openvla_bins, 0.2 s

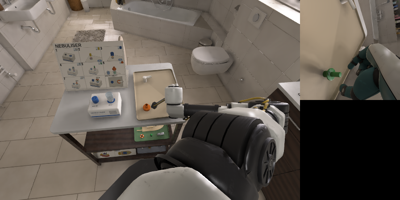R 140 -9 792, 44 43 79, -30 -75 58, 22, tips 15 21 124, 15 73 125, 6 43 74, -10 40 66, -21 39 60. Base. Head -47 52. Camera 700, 0 -61 -79

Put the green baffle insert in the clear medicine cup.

128 128 128 128 128 128 59 128 128 128 128 128 128 128 128 128 128 128 128 128 128 128 128 128 128 128 128
